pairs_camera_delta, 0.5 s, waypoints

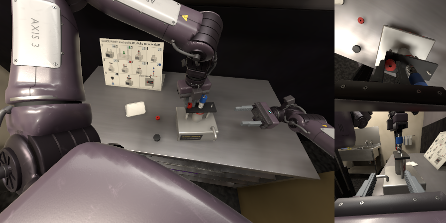R 315 19 513, -100 4 1, -3 -81 59, 64. L 94 -30 509, 1 59 81, 98 -17 12, 23. Base. Camera 608, 0 -59 -81

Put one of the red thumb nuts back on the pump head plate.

R: position x=+0 y=+0 z=+0 rotation rx=-0.3 ry=+0.2 rz=-0.1 | L: position x=-1 y=+1 z=+1 rotation rx=+0.1 ry=-11.5 rz=-15.5 grip=+15 | base forward=+0 left=+0 turn_left=+0.0
